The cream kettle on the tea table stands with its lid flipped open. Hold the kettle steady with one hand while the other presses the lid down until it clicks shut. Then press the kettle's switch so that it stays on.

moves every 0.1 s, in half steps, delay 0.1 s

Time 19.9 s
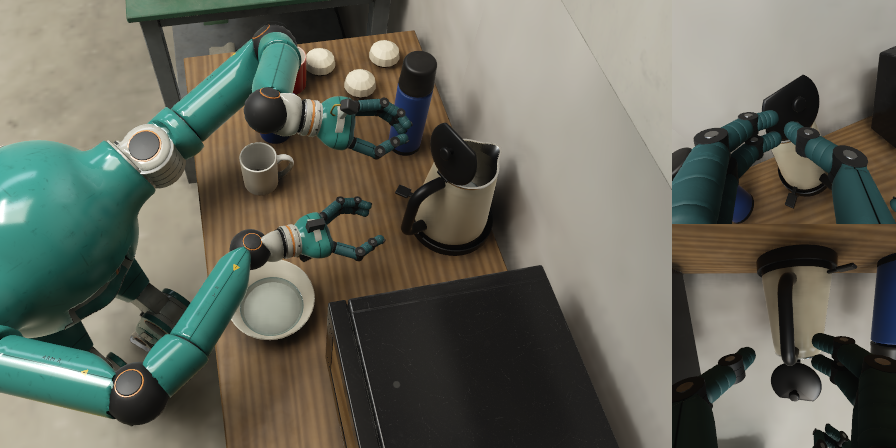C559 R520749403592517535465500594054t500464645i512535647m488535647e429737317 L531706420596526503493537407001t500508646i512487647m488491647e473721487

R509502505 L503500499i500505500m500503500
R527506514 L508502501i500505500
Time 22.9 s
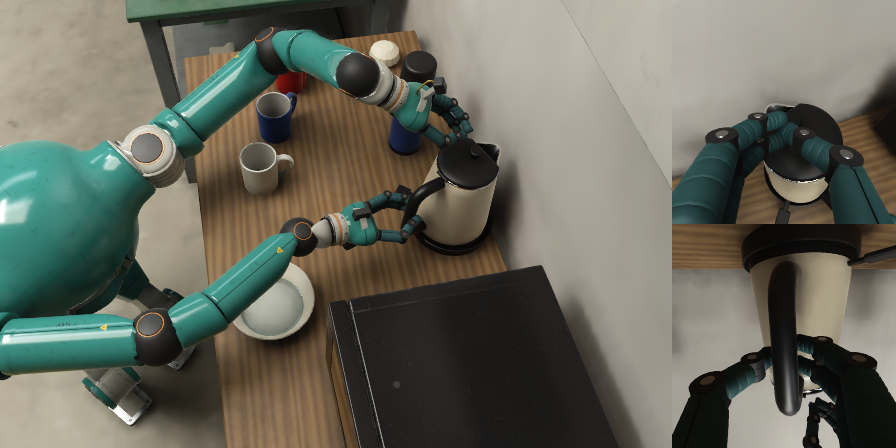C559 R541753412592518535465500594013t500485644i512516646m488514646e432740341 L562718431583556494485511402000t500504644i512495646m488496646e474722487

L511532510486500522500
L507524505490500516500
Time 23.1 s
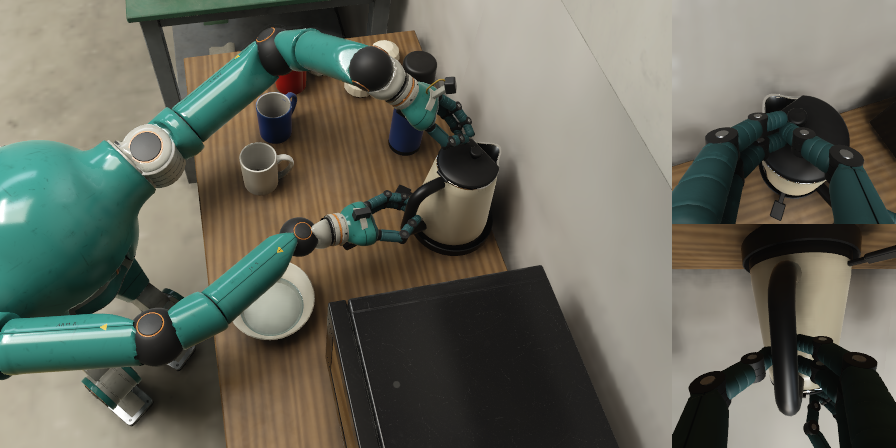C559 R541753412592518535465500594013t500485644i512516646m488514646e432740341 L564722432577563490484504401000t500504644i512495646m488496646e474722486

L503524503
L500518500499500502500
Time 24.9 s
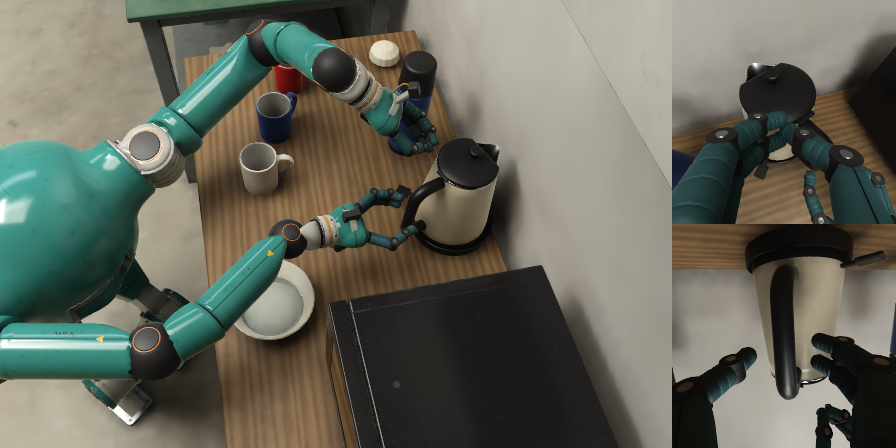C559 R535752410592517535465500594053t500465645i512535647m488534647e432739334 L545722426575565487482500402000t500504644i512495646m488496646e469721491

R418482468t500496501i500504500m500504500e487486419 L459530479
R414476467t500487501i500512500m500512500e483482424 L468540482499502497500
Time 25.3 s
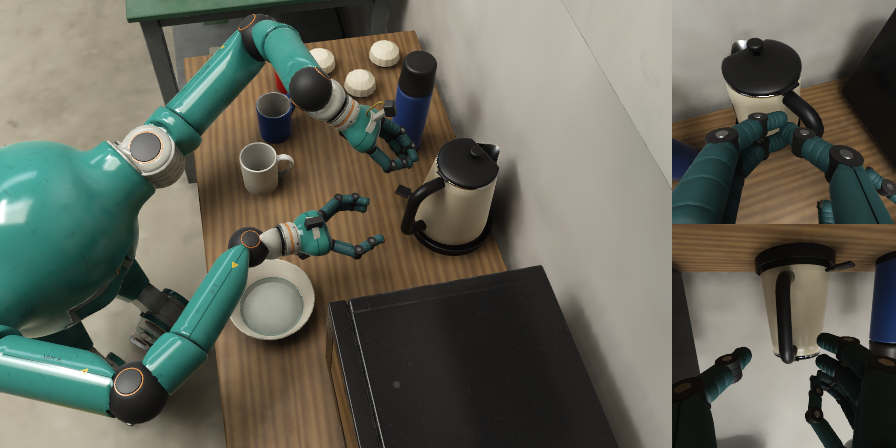C559 R517748403592517535465500594069t500456646i512542647m488542647e429736317 L537729422576563485481500402000t500504644i512495646m488496646e465721494

R411476468499500504500t500473499i500522500m500526499 L493556491499502497500
R411480468498500506500t500480499i500516499m500520499 L498560493501502498500
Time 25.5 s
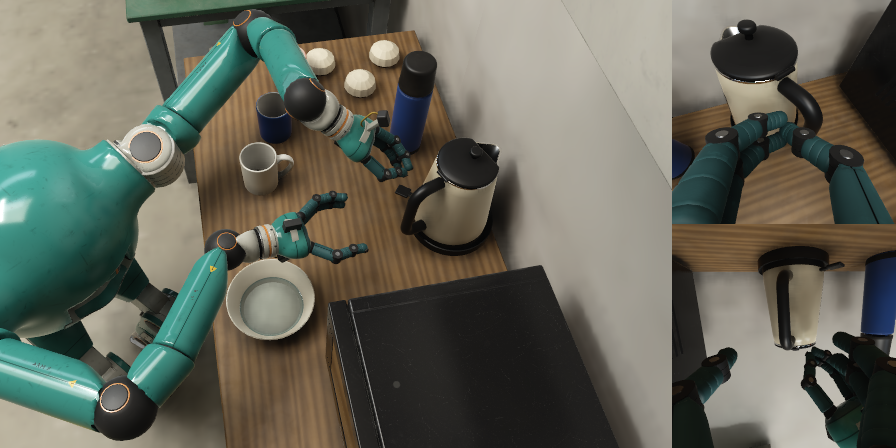C559 R508745400592518535465500594100t500441646i512559648m488558648e426733311 L535735421577562484480500402000t500504644i512495646m488496646e463720496

R413478471498500506500t500490499i500512499 L500556494501502498500
R411480470497500508500t500496500 L498556493499502497500
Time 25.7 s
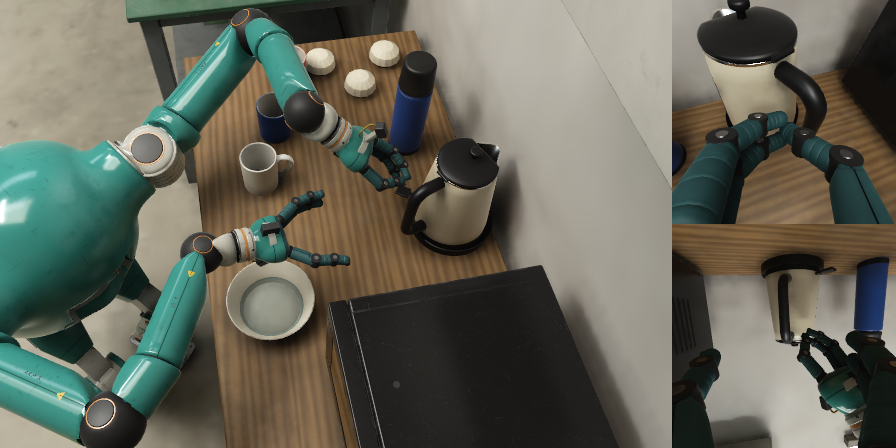C559 R498742396592519535465500594126t500427646i512568647m488572647e424731305 L535741420577561484479500402000t500504644i512495646m488496646e461720497

R411482470497500508500e469460461 L498556493499502497500
R418482473497500508500 L500552494499502497500
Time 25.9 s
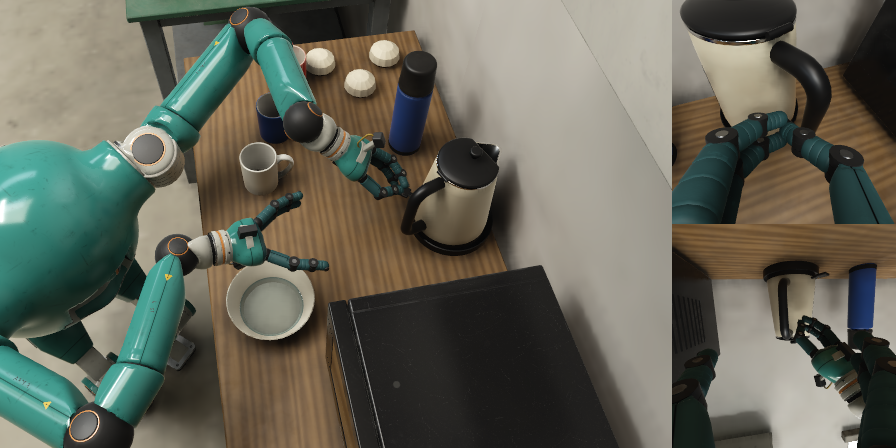C559 R489740393591522535465499594126t500425646i512574647m488574646e420728300 L535747419578561483478500402000t500504644i512495646m488496646e460720498

R428484476497500508500 L499546496499502497500
R441488481498500506500 L499538496
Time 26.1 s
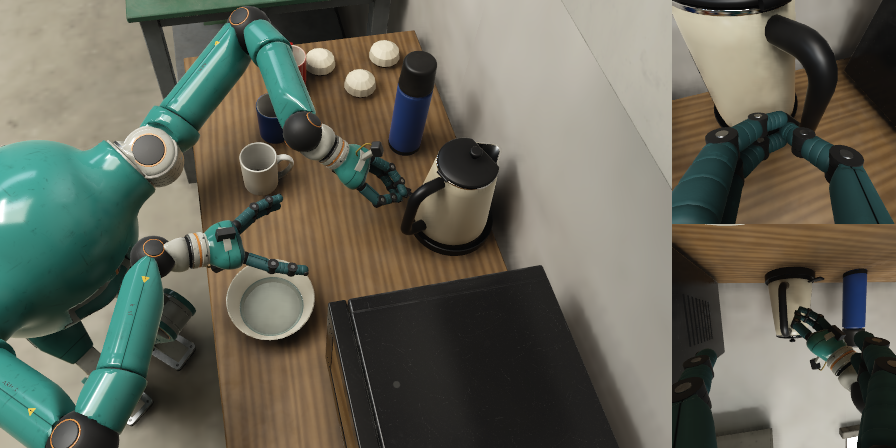C559 R480739390591524534465499594126t500425646i512574647m488574646e417723296 L535753419578560482478500403000t500504644i512495646m488496646e460719498

R456492486499500504500 L499528496501502498500
R477496492499500504500 L499516497
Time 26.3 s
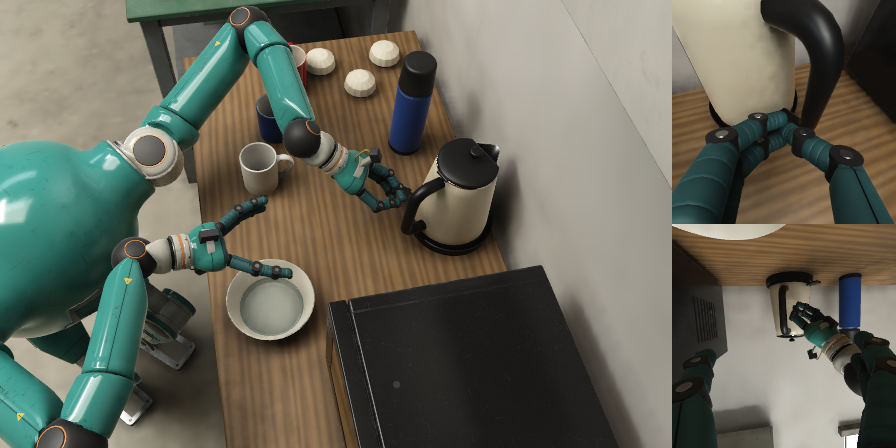C559 R474738388590526534465499594126t500425646i512574647m488574646e414721293 L534757418578559482477500403000t500504644i512495646m488496646e459719498

hold
hold
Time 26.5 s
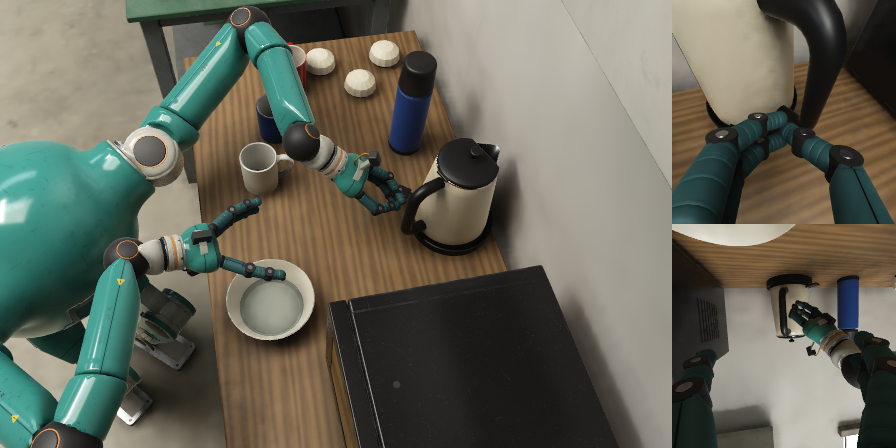C559 R473737387590527534465499594126t500425646i512574647m488574646e413720292 L534758418579559481477500403000t500504644i512495646m488496646e460719498

hold
L508500490
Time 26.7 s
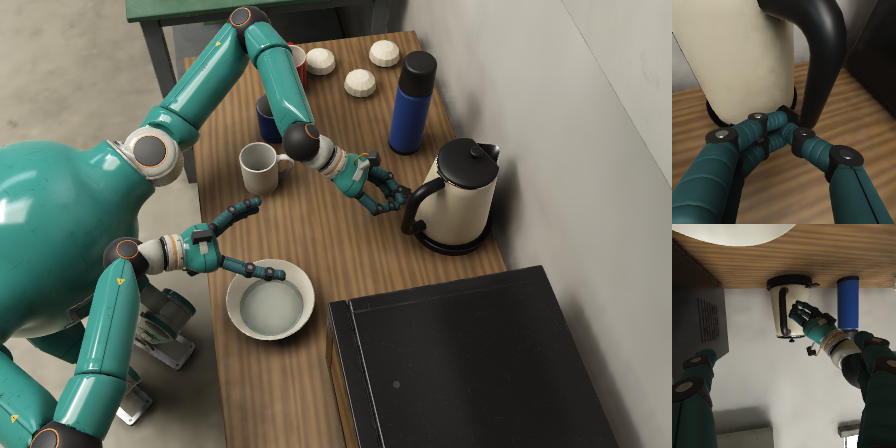C559 R473737387590527534465499594126t500425646i512574647m488574646e413720292 L534758418579559481477500403000t500504644i512495646m488496646e460719498

L514500479500498500500
L516500474500496500500
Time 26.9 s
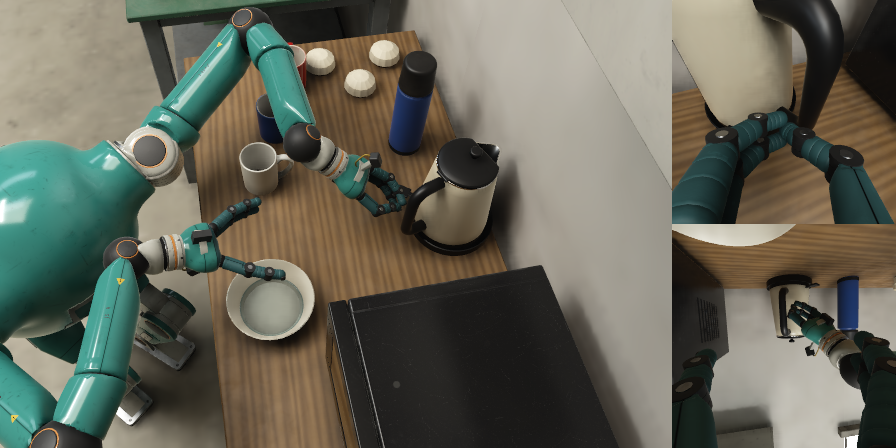C559 R473737387590527534465499594126t500425646i512574647m488574646e413720292 L535758417579559481477500403000t500504644i512495646m488496646e460720498

L515498469500492500500
L520500462501488498500
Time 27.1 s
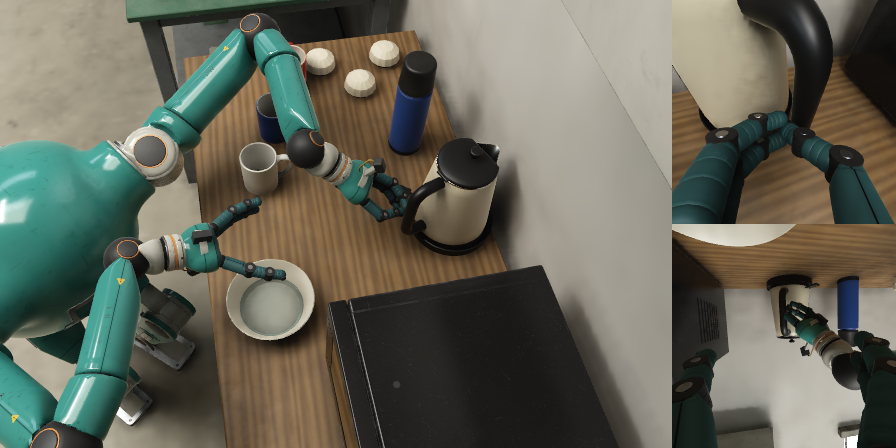C559 R473737387590527534465499594126t500425646i512574647m488574646e413720292 L537758414579559483479500402000t500504644i512495646m488496646e464721495

L528500453499482497500t500496499i500503499m500504499
L536500447499478497500t500499500i500501499m500502499e573528426
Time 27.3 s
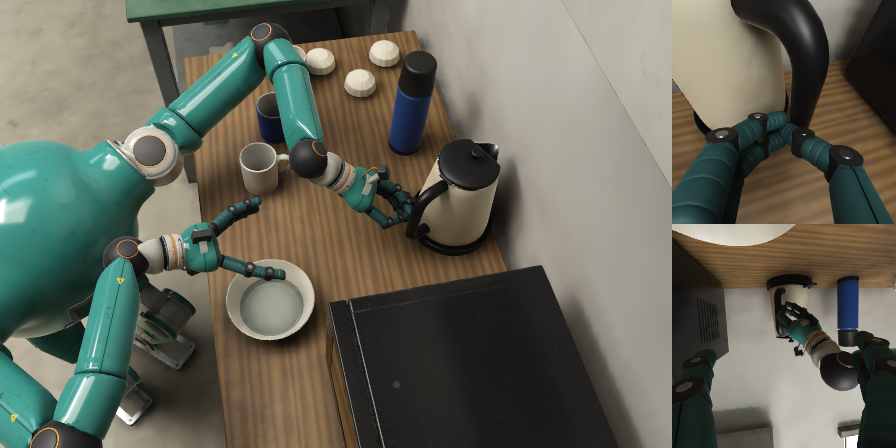C559 R473737387590527534465499594126t500425646i512574647m488574646e413720292 L539758410580559487484500401000t500503644i512495646m488496646e470723491

L543500445501478498500t500497498i500503498m500504498
L550498448501478498500t500499500i500501500m500502499
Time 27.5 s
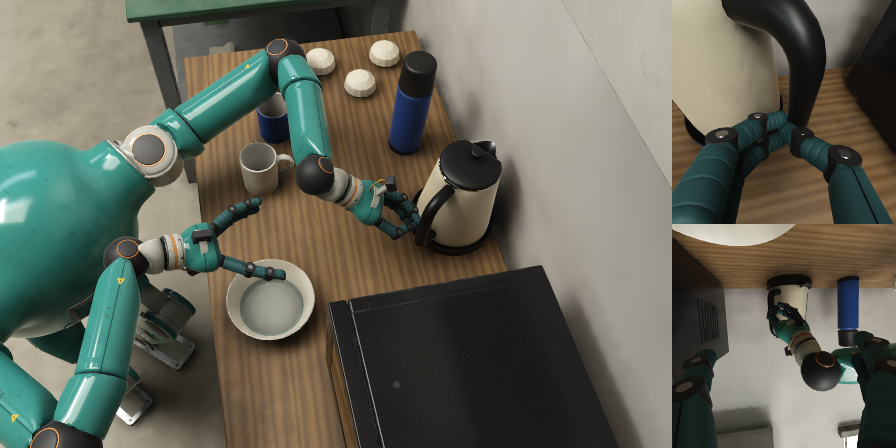C559 R473737387590527534465499594126t500425646i512574647m488574646e413720292 L543758404581558494492500400000t500503644i512495646m488496647e478727483

L554500456499476497500
L560500462499476496500t500500501
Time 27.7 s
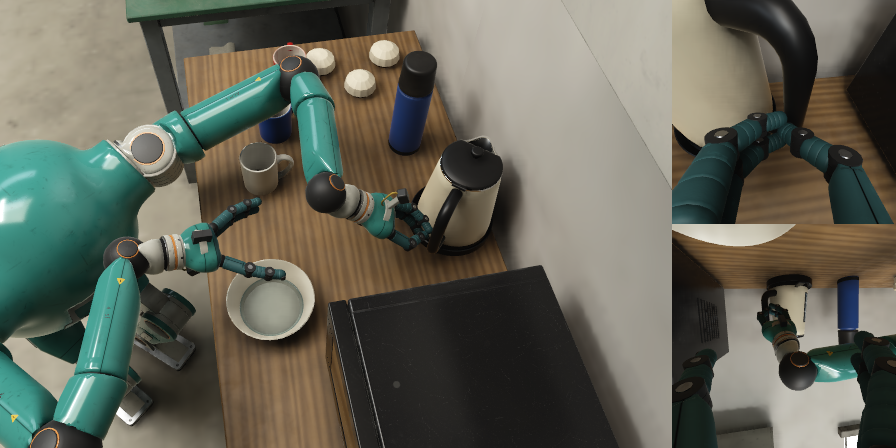C559 R473737387590527534465499594126t500425646i512574647m488574646e413720292 L549758399582558500501500400000t500503644i512494646m488496646e484729474

L564502470501476496500t500500499m500502499
L565502479501476498500t500501499i500501499m500501499
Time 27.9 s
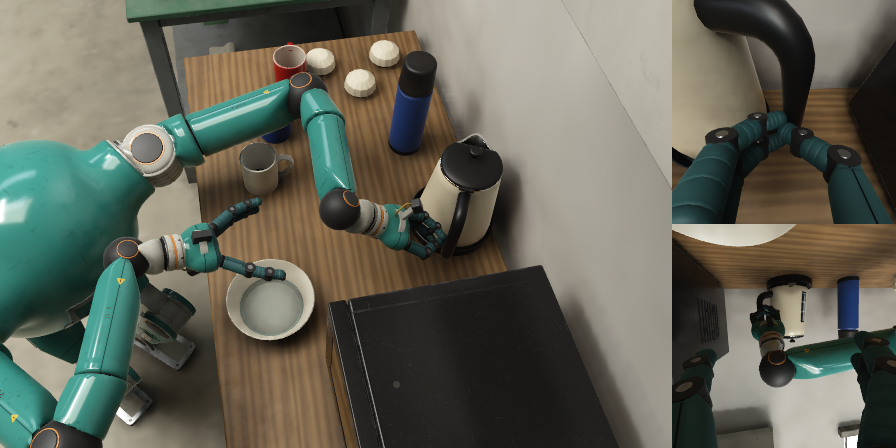C559 R473737387590527534465499594126t500425646i512574647m488574646e413720292 L555758396582557508510500400000t500503644i512494646m488496647e489732466

R500500500 L567500486501476498500t500497498i500503498m500504498
L568500495501476496500t500495498i500504498
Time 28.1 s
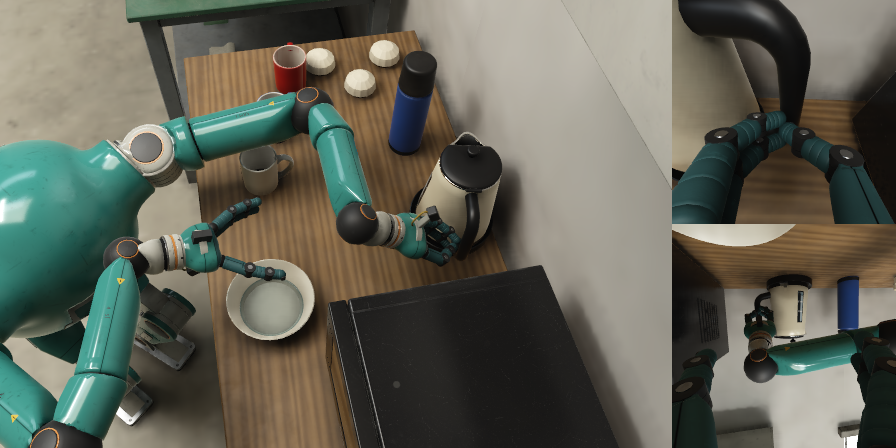C559 R473737387590527534465499594126t500425646i512574647m488574646e413720292 L562758394581557516519500402000t500504644i512494646m488496646e492734458

L568500501499478496500t500496499i500503499
L562500505499480497500t500496500m500504499
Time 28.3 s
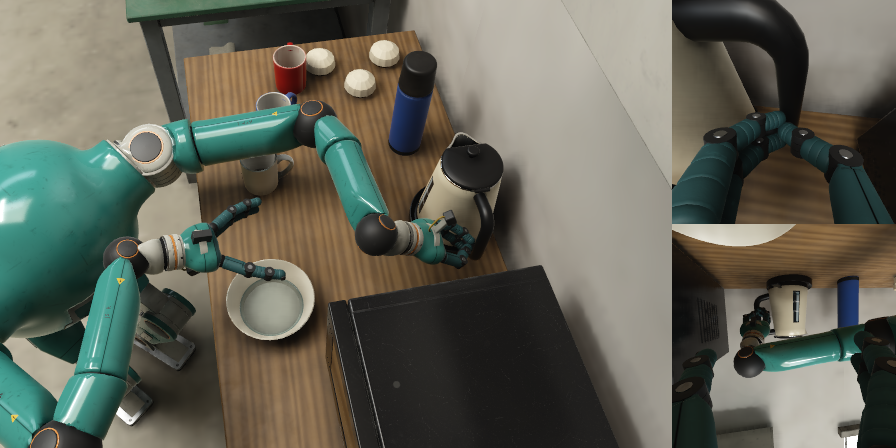C559 R473737387590527534465499594126t500425646i512574647m488574646e413720292 L569758394580556523528501404000t500503644i512493646m488496646e494735450

L552500508501482498500t500496499
L539500510501486498500i500505498
